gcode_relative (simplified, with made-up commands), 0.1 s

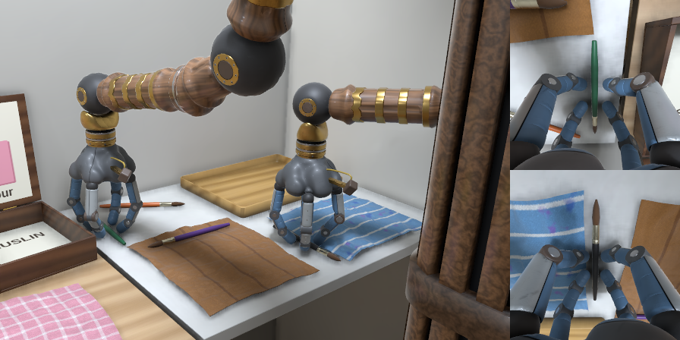R 361 -65 18, 0 0 -100, 71 71 0, 35, tips 0 -27 178, 27 0 179, 0 27 179, -27 0 179. L 662 237 18, 0 0 -100, -68 74 0, 44, tips 0 32 179, 32 0 179, 0 -32 179, -32 0 178. Camera -353 691 516, 72 -62 -32, -64 -77 3

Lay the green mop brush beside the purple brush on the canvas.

T1 G91 G1 X0.0 Y0.0 Z0.0 A0.0 B0.0 C0.0 S27.0
T1 M100 (thumb) 0.0 2.0 0.0
T1 M100 (index) -2.0 0.0 0.0
T1 M100 (middle) 0.0 -2.0 0.0
T1 M100 (ring) 2.0 0.0 0.0
T2 G91 G1 X0.0 Y0.0 Z0.0 A0.0 B0.0 C0.0 S37.6
T2 M100 (thumb) 0.0 -2.0 0.0
T2 M100 (index) -1.8 0.3 -0.1
T2 M100 (middle) 0.0 2.0 0.0
T2 M100 (ring) 2.0 0.0 0.0
